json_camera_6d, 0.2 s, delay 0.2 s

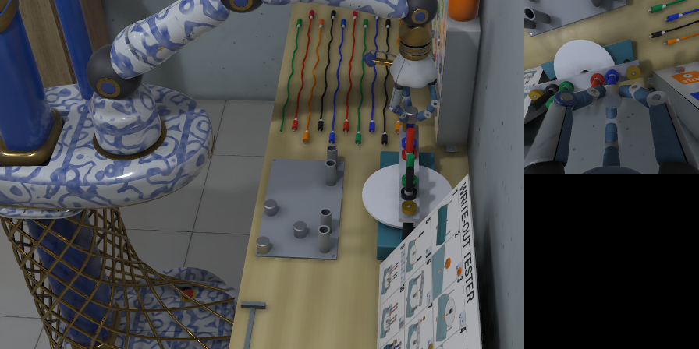R 305 -127 1706, 7 73 68, 78 -47 42, 23, tips 0 -18 146, 17 10 146, -17 9 146. Base. Camera 1302, -7 -73 -68
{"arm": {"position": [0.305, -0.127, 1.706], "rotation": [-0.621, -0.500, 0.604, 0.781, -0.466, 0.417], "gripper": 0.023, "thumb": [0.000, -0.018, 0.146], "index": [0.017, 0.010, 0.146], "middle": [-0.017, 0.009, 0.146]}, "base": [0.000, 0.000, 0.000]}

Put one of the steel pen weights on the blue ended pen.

{"arm": {"position": [0.305, -0.121, 1.713], "rotation": [-0.620, -0.500, 0.604, 0.781, -0.466, 0.416], "gripper": 0.008, "thumb": [0.000, -0.009, 0.142], "index": [0.005, 0.003, 0.140], "middle": [-0.004, 0.002, 0.139]}, "base": [0.000, 0.000, 0.000]}
